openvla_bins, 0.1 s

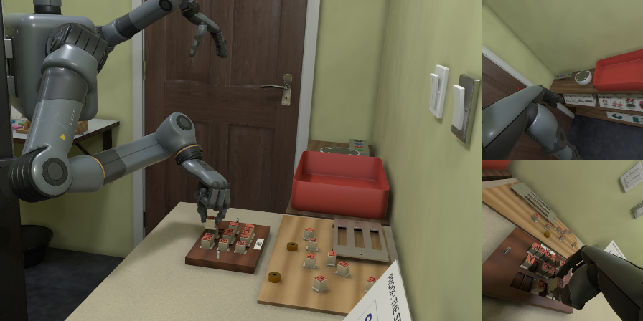R -70 132 1152, -8 100 4, 87 9 -49, 5, tips 16 31 123, 25 61 125, 6 45 64, -14 43 56. L -109 -356 1649, -5 96 26, -83 10 -54, 96, tips 17 13 122, 29 -106 123, 6 -107 125, -18 -107 121. Camera 506, 5 -96 -26

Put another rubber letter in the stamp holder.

129 134 129 140 128 137 0 128 128 128 128 128 128 128 128 128 128 128 128 128 128 128 128 128 128 255 128 128 128 128 128 128 128 128 128 128 128 128
